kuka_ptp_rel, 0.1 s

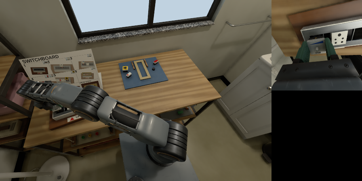R joints -56 62 46 -6 67 52, 427 523 116, 12 2 -99, 12 -99 0, 43. Torso joints 496. Base. Camera 10 148 713, 55 -15 -82, -26 -97 0

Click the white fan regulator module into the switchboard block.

PTP_REL {A1 0.04, A2 -0.04, A3 0.51, A4 -0.01, A5 -0.48, A6 0.01}
GRIP(34.5)
